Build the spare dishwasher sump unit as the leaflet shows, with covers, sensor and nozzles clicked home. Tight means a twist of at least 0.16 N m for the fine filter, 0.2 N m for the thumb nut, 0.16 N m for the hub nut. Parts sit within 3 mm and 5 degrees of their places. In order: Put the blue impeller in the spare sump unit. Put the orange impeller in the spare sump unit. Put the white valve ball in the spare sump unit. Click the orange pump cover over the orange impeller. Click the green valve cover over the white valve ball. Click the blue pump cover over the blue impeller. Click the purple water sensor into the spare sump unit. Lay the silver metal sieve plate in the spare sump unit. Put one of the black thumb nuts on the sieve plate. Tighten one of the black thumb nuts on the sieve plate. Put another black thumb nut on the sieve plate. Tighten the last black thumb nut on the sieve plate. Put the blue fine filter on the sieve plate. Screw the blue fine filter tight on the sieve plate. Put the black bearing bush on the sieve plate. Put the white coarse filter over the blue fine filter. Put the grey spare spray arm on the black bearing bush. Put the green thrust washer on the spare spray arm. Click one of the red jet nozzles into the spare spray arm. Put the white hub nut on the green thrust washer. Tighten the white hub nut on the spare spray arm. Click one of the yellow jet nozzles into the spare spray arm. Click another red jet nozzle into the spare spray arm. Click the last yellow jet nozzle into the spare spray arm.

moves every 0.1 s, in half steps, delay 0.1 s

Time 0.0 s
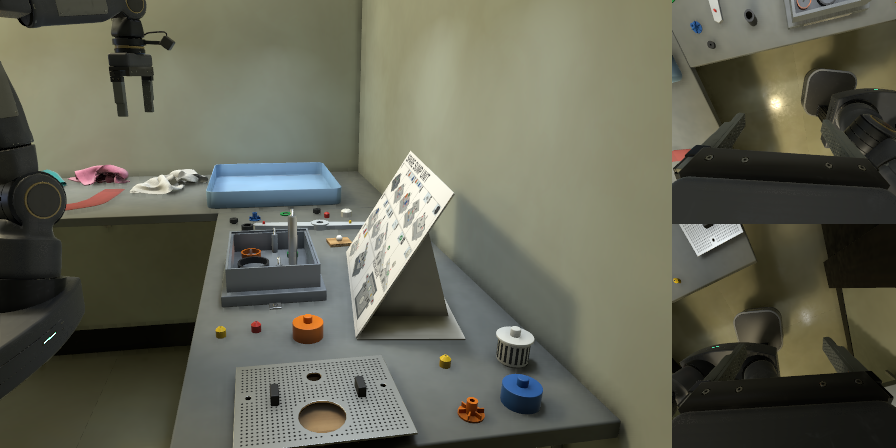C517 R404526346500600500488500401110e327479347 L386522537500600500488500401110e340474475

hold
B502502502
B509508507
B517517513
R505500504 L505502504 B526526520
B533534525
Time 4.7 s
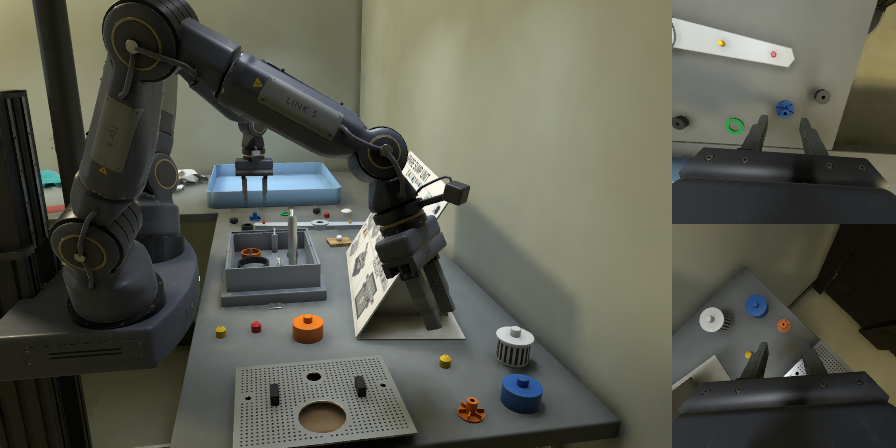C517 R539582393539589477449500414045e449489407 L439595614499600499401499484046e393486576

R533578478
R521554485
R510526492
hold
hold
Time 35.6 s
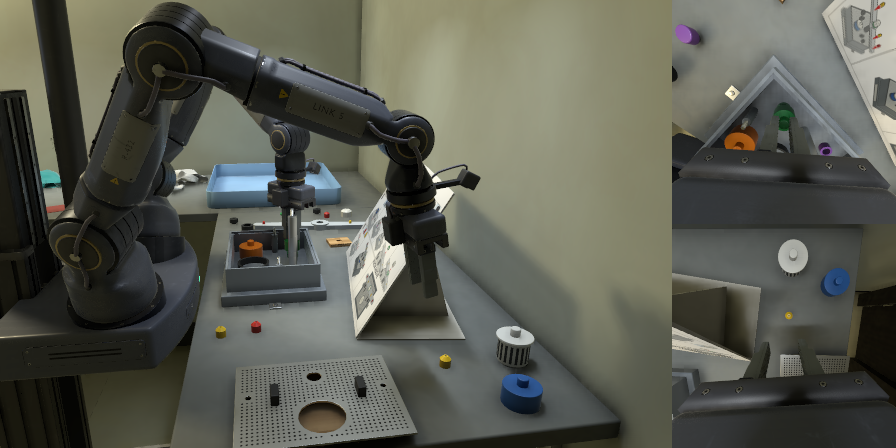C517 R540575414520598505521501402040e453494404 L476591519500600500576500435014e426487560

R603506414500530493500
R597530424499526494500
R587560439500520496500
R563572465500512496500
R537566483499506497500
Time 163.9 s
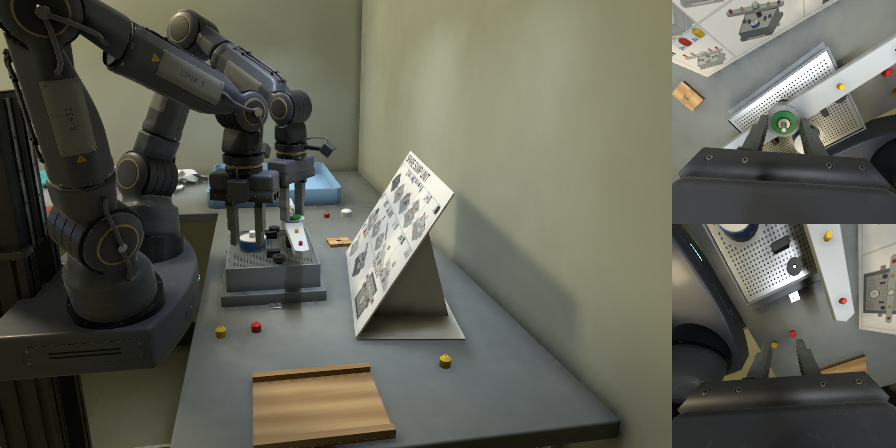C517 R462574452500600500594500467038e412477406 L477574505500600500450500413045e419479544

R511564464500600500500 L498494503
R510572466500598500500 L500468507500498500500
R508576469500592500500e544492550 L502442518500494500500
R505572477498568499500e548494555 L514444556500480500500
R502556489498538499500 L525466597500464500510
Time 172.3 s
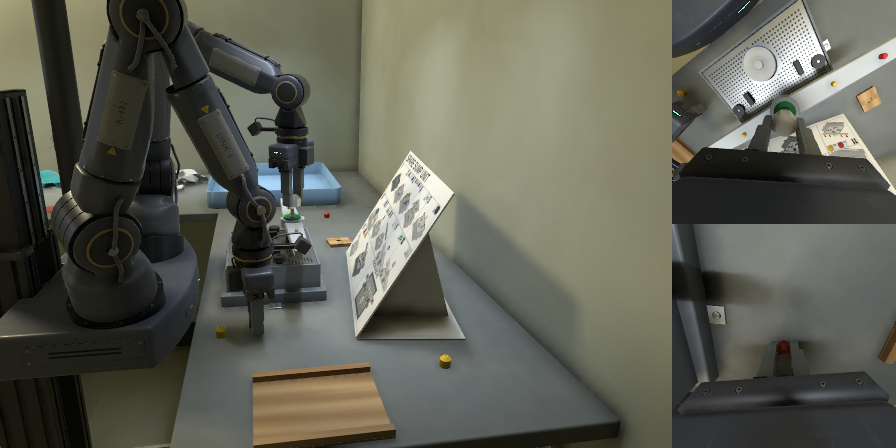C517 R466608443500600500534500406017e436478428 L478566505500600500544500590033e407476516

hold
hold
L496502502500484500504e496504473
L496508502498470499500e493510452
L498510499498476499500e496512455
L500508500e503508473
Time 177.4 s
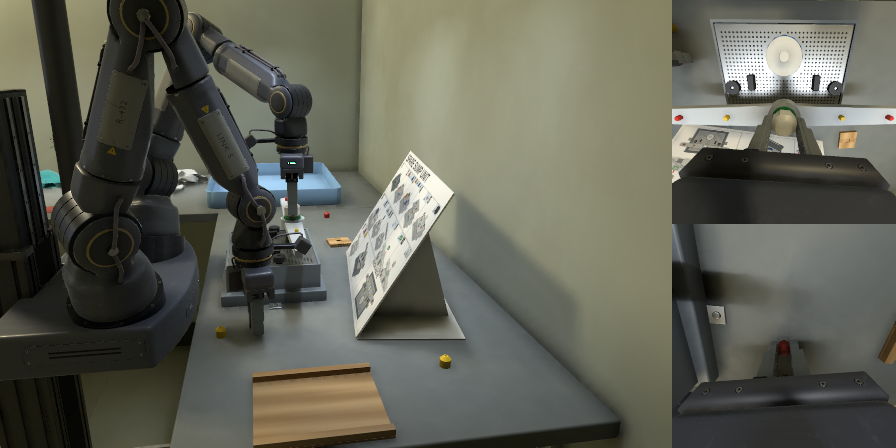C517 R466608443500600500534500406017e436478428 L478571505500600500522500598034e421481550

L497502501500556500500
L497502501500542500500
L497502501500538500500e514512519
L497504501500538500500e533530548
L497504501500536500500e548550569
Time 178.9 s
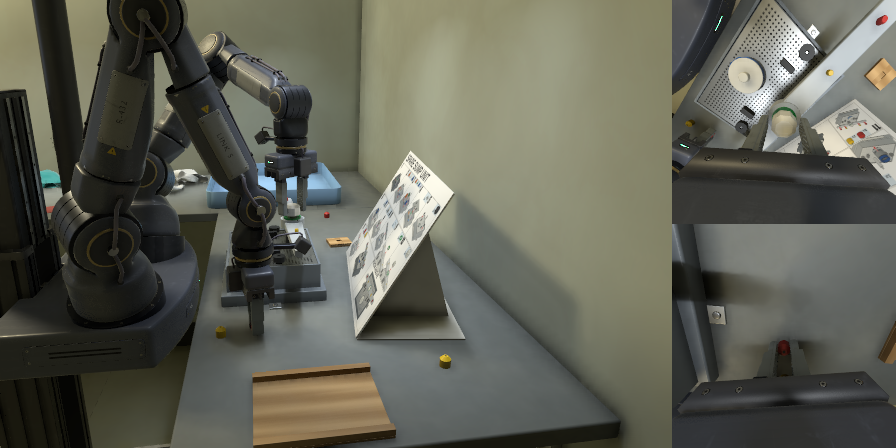C517 R466608443500600500534500406017e436478428 L477571505500600500568500573044e430490563

L499498502500482500500
L499498502500440500500
L499498502500404500500
L498498499500388500500
L497498501500384500500
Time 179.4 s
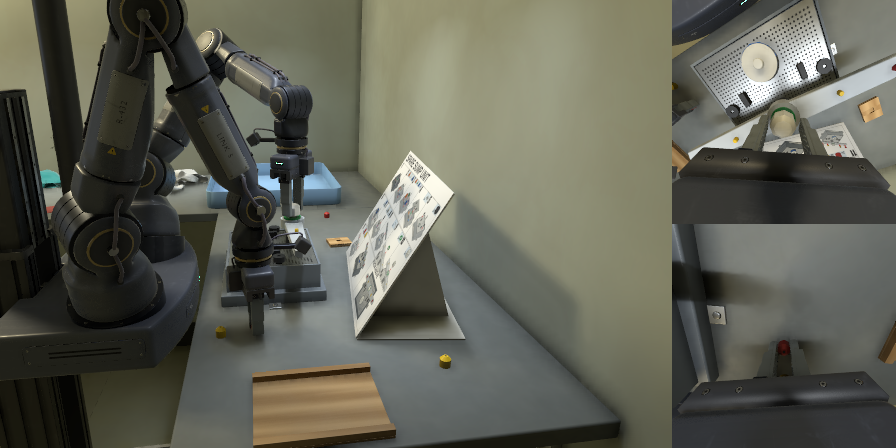C517 R466608443500600500534500406017e436478428 L478571505500600500516500599044e427487560

L497498501500384500500
L499500502501384498500
L497500501501386498500
L497498501500386500500
L497498501500386500500
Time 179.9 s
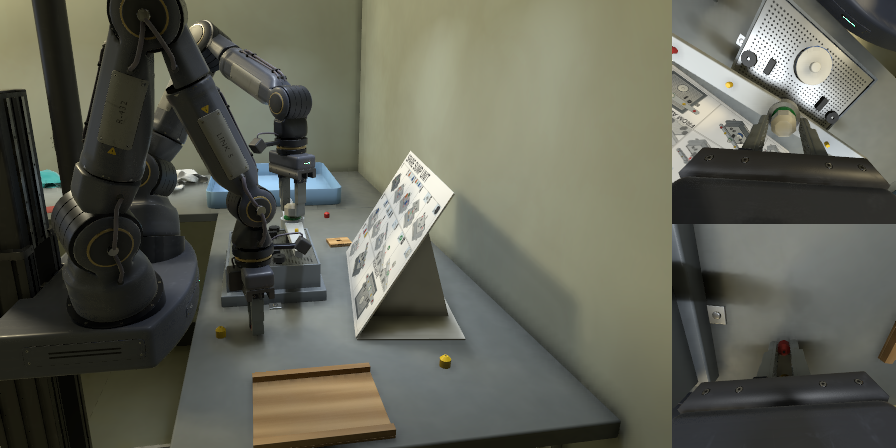C517 R466608443500600500534500406017e436478428 L477571505500600500422500563044e424483555

L497498501500384500500
L496500500500384500500
L497500501500386500500
L497500501500386500500
L497498501500384500500
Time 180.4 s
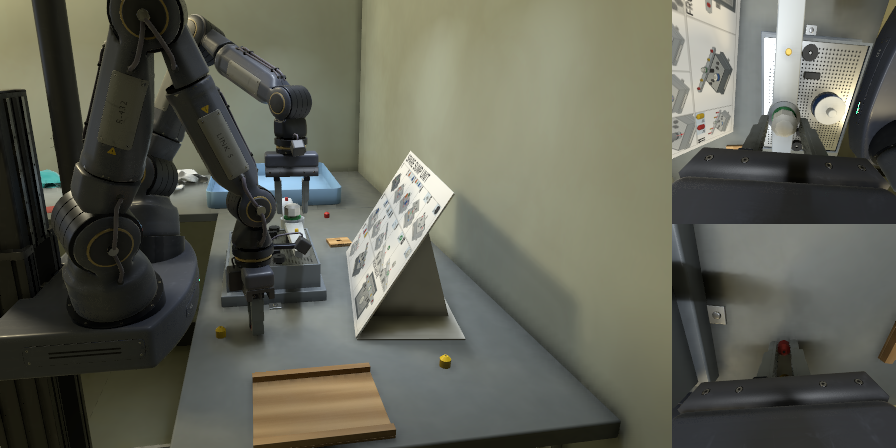C517 R466608443500600500534500406017e436478428 L477571506500600500407500465044e421481550

L496498500501384498500
L497498498501386498500
L498498499500386500500
L498498499500384500500
L498500499500384500500
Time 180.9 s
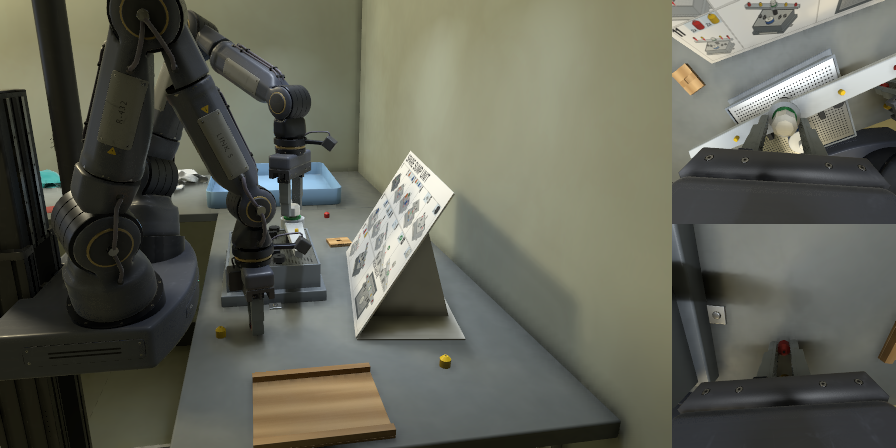C517 R466608443500600500534500406017e436478428 L477571505500600501485501401044e418479545

L497500498500386500500
L497498501500388500500
L498498499500388500500
L498498499501384498500
L500500500501386498500
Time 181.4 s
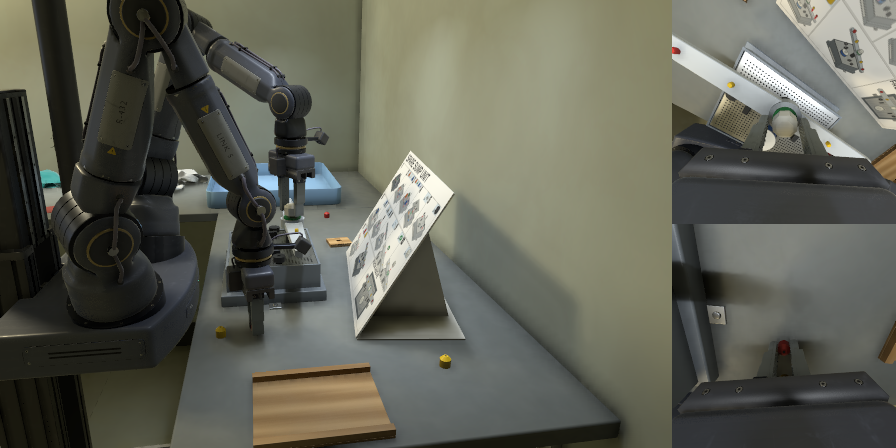C517 R466608443500600500534500406017e436478428 L477571505499600501577501437044e416477539

L498500499498384499500
L500500500498384499500
L500498500500384500500
L498498499500386500500
L497498501500386500500
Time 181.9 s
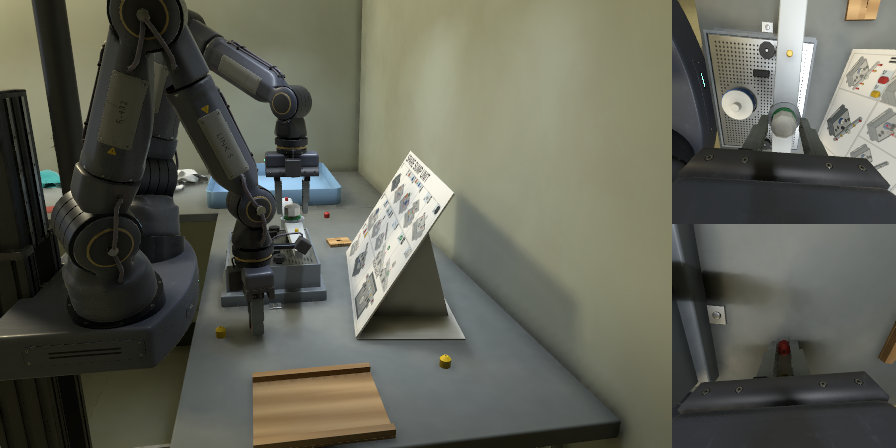C517 R466608443500600500534500406017e436478428 L477571505500600500593501536044e414476533

L499500502500402500494
L499500502501444498500
hold
hold
L497498501500502500494
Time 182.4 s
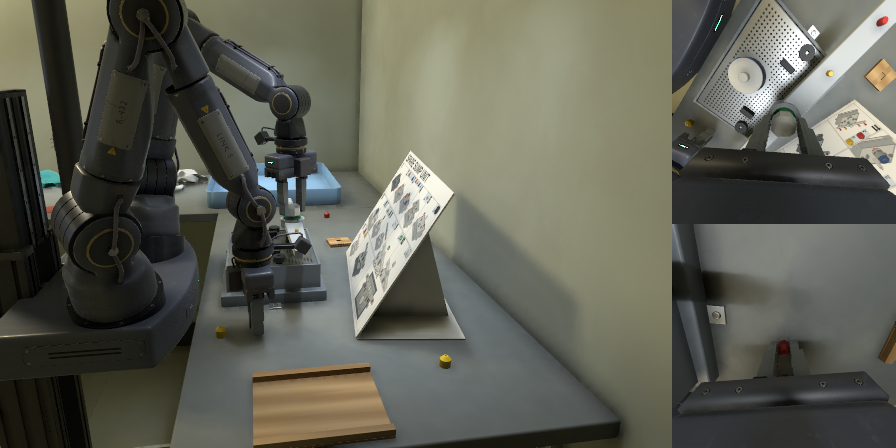C517 R466608443500600500534500406017e436478428 L477571505500600500568500573038e413476530

hold
L499498502500500500494
hold
L499498502500518500494
L498498499500560500500
L497498501500596500500
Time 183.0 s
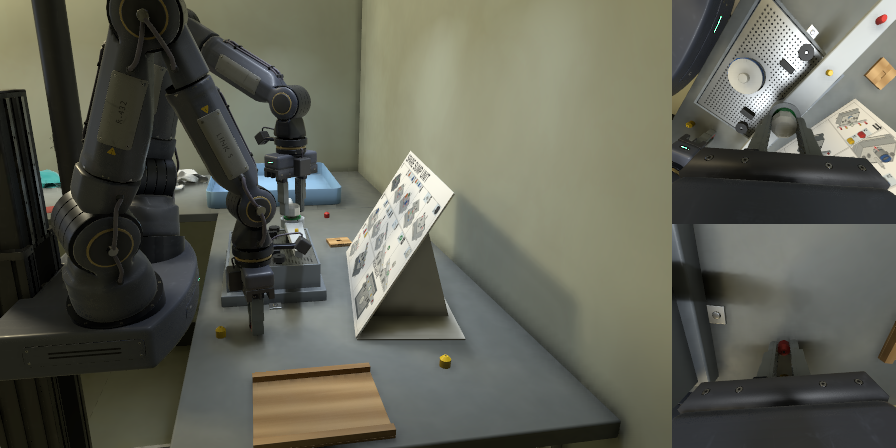C517 R466608443500600500534500406017e436478427 L477571505500600500575500566034e413476532

L497498501499612502500
L497498501499616502500
L497498501500616500500
L496498500502616501500
L496498500502614501500
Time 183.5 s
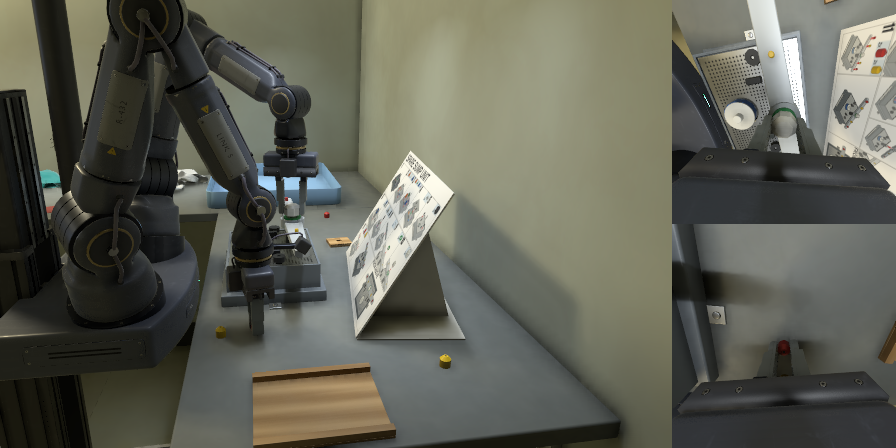C517 R466608443500600500534500406017e436478427 L477571505500600500595500470034e415477538

L494498501500612500500
L494498501501616503500
L496498502502618501500
L496498502500614500500
L496498502502614501500
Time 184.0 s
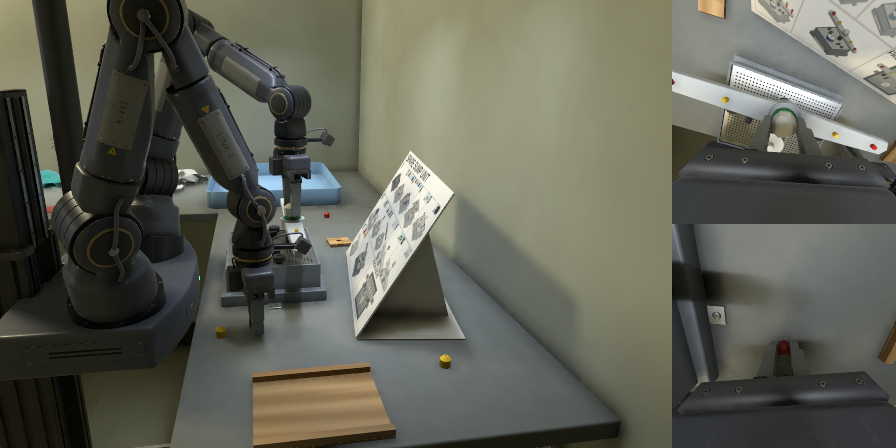C517 R466608443500600500534500406017e436478427 L477571505501600500522500403034e418478544

L496498502502616501500
L495498504502614501500
L497498505502616501500
L497498505502616501500
L497498505500614500500
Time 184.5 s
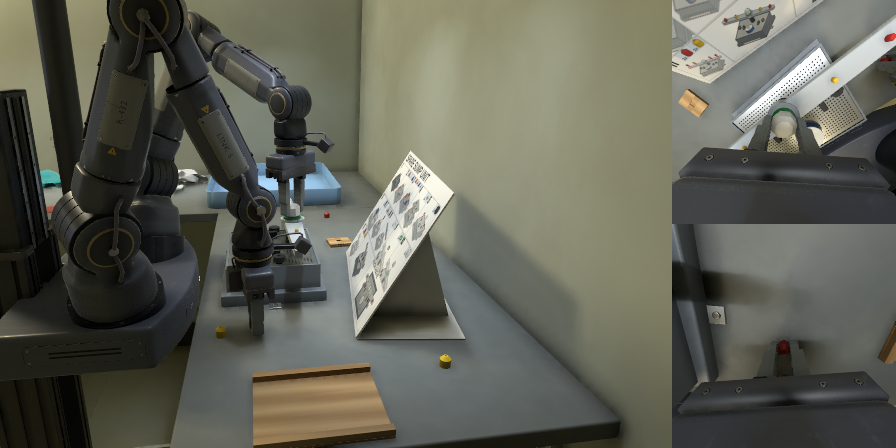C517 R466608443500600500534500406017e436478427 L477571505500600500427500432034e420480549

L498498503500614500500
L498498503503616499500
L500498504501618498500
L500498504500614500500
L500498504501612498500
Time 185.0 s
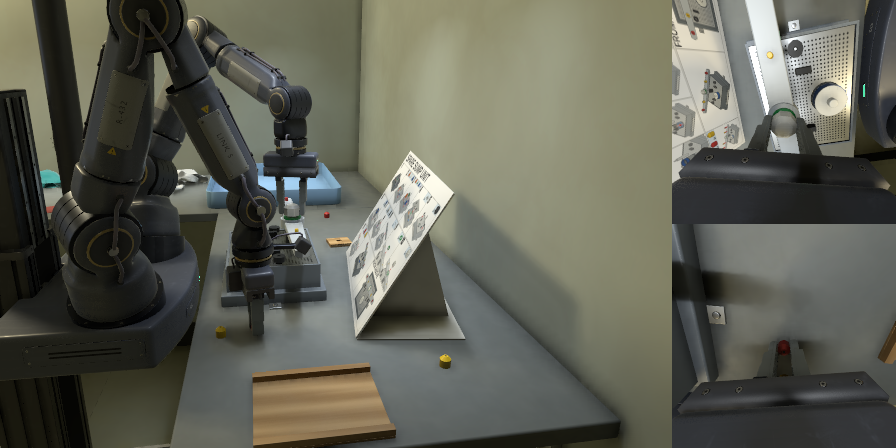C517 R466608443500600500534500406017e436478427 L477571505500600499408500540034e423483554

L501498503501612498500
L501498503500616500500
L501498503500616500500
L499498502500614500500
L499498502500614500500
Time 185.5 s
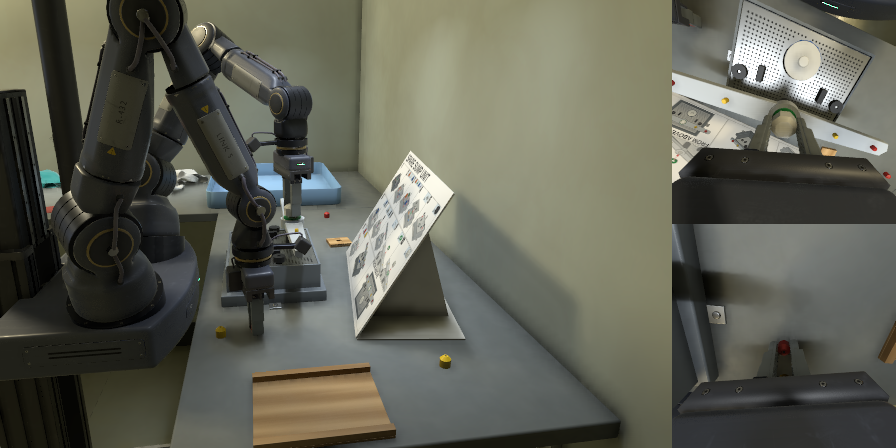C517 R466608443500600500534500406017e436478428 L477571505500600500478500598034e427486559

L500498500500614500500
L500498500500616500500
L500498500500596500500
L500498500500556500500
hold
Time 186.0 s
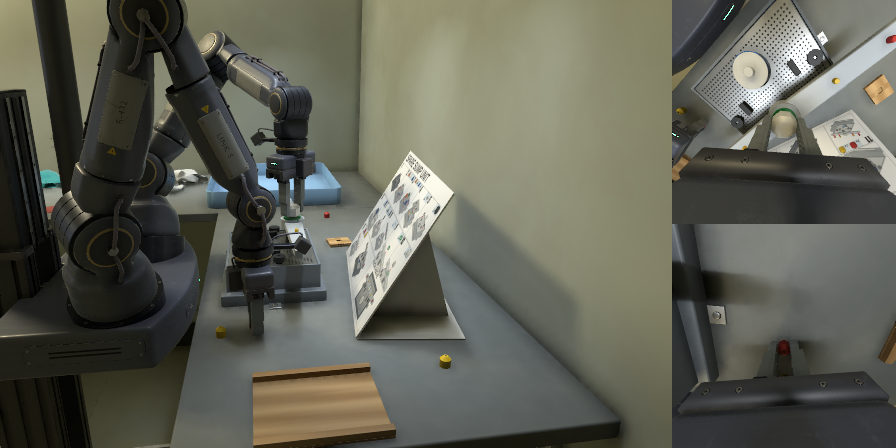C517 R466608443500600500534500406017e436478428 L477571505500600500566500575034e430490563

hold
L500498500498500499510
hold
hold
L500498500500498500500
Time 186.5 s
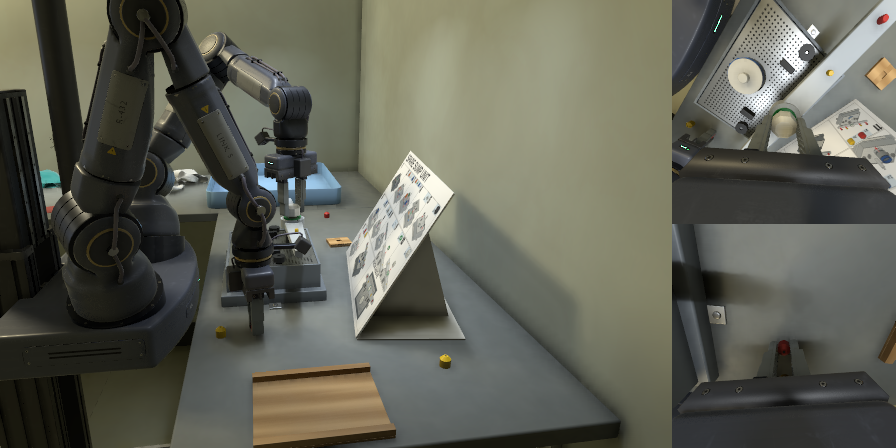C517 R466608443500600500534500406017e436478428 L477571505500600500569500573034e430490563

hold
hold
L497500501500496500500
L497500501500462500500
L497498501500418500500
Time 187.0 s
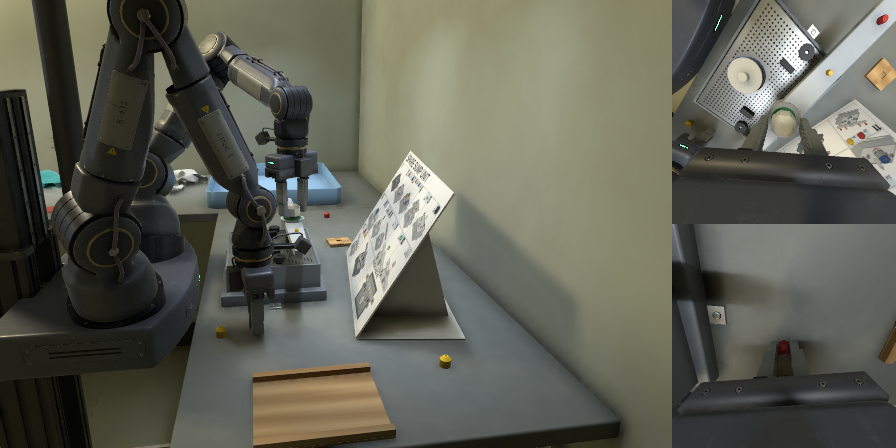C517 R466608443500600500534500406017e436478428 L478571505500600500561500579044e430489563

L498498499500392500500
L499498502500384500500
L499498502500384500500
L497500501500384500500
L497500501501386498500
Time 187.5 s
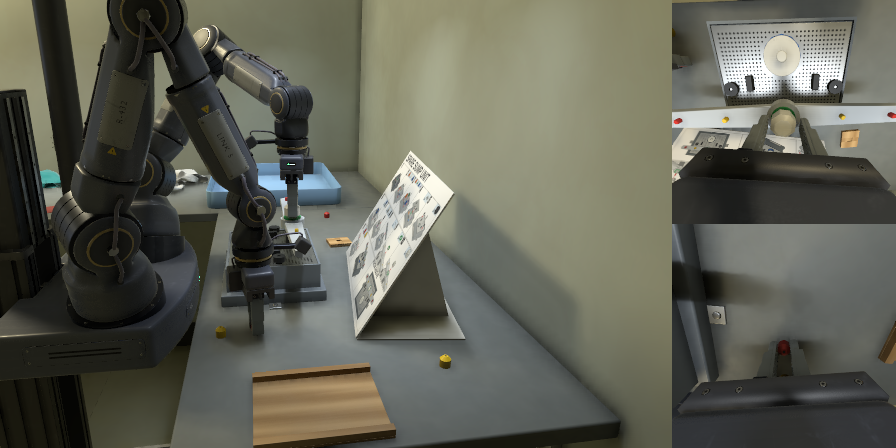C517 R466608443500600500534500406017e436478428 L478571505500600499474500596044e426485557

L497498501501386498500
L497498501500388500500
L497498501500384500500
L497498501500386500500
L497498501500384500500
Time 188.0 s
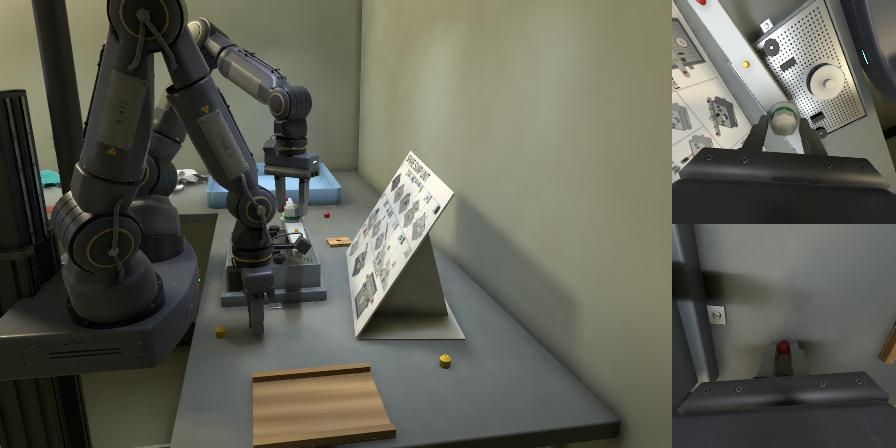C517 R466608443500600500534500406017e436478428 L477571506500600500403500526044e422482552

L496500500500384500500
L496500500500388500500
L497500501500388500500
L497498501500384500500
L497498498500386500500
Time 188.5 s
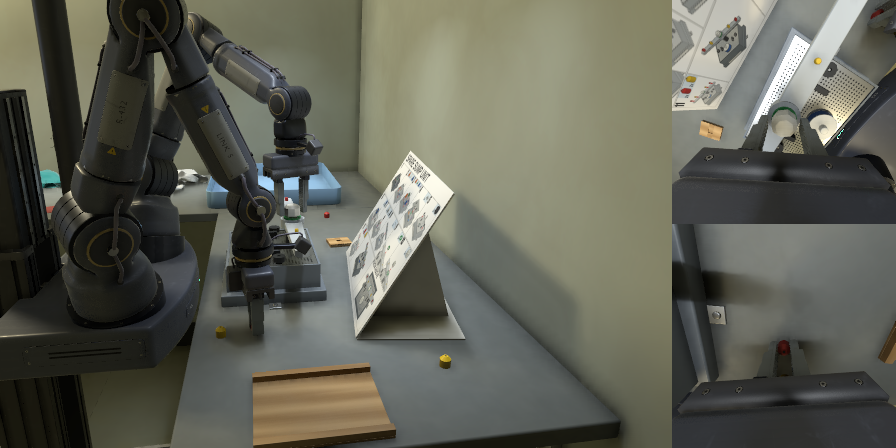C517 R466608443500600500534500406017e436478428 L477571506500600500430500429044e420480547

L497498498500386500500
L498498499500386500500
L497498501501386498500
L497500501501386498500
L498500499500384500500
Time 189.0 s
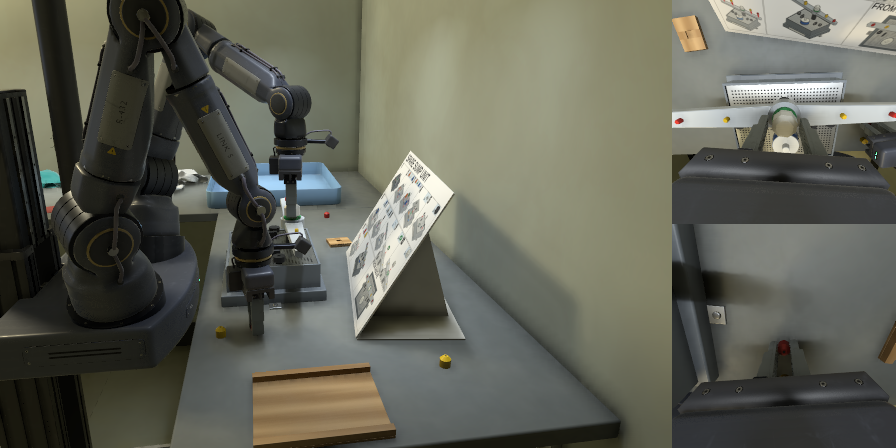C517 R466608443500600500534500406017e436478428 L477571505500600501536500407044e417478542

L500500500500386500500
L498498499500386500500
L498498499500388500500
L500498500500386500500
L500500500501384498500
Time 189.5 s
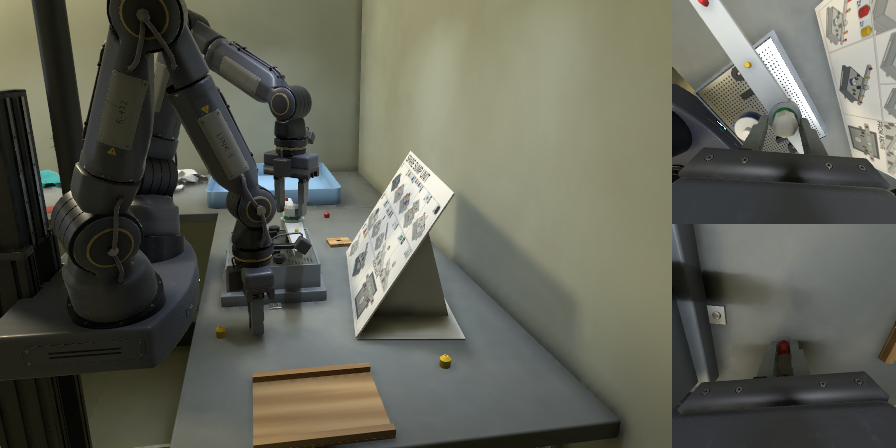C517 R466608443500600500534500406017e436478428 L477571505499600500597501474044e415477536

L500500500501386498500
L497498501500386500500
L499498502498386499494
L499498502501422498500
L498500499501466498500
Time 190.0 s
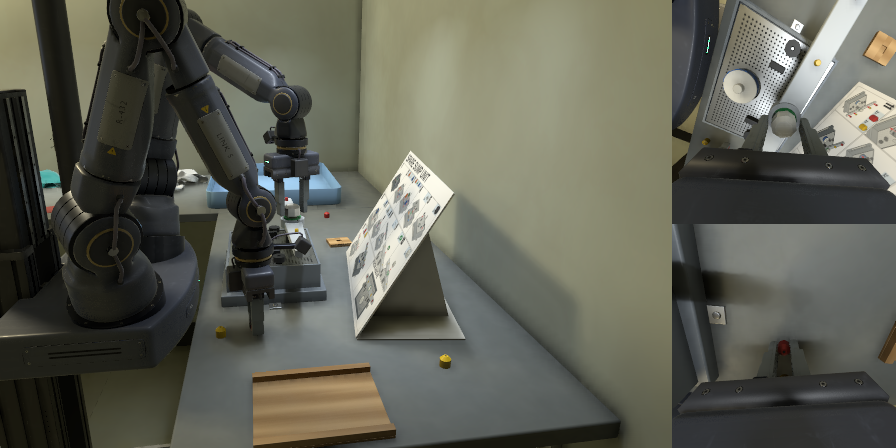C517 R466608443500600500534500406017e436478428 L477571505500600500573500569044e413476531

L498500499500494500494
L497498501500502500494
L499498502500502500494
hold
hold
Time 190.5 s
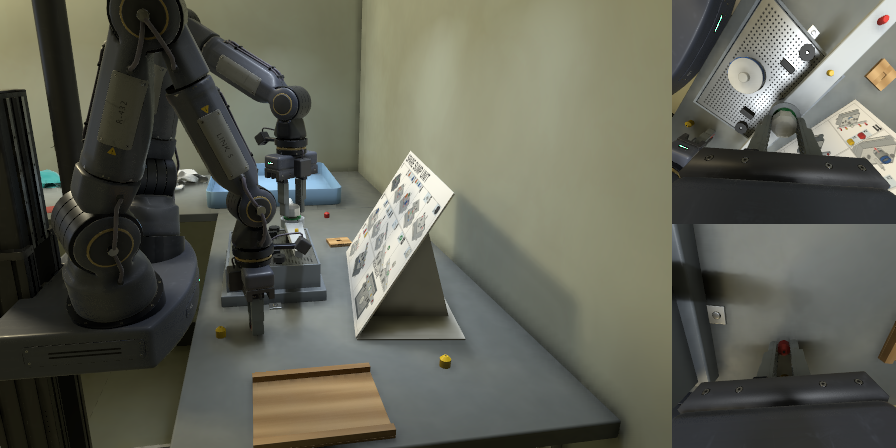C517 R466608443500600500534500406017e436478427 L477571505500600500568500573034e413476530

L499498502500502500494
L497498501500538500500
L497498501500582500500
L497498501500606500500
L497498501500612500500
L497498501500614500500
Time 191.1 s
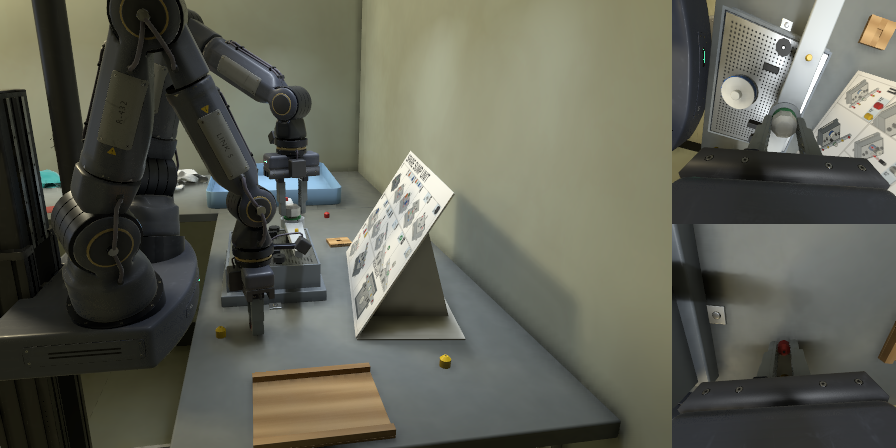C517 R466608443500600500534500406017e436478428 L477571505500600500598500522034e415476535

L496498502500614500500
L496498502500614500500
L496498502500614500500
L496498502500616500500
L496498502502614501500
